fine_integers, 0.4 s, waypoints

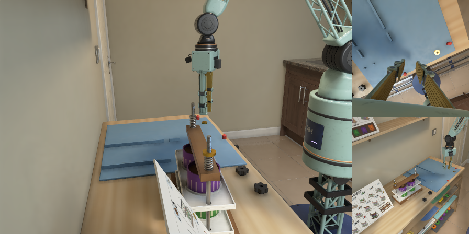R 637 -30 128, 1 2 -100, -58 -82 -2, 42. Camera 957 1107 486, -16 -93 -32, -98 17 -3
63705,-2954,12833,-29723,9461,21,4184

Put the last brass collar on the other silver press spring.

60431,-16659,6528,-29909,9543,-39,4183
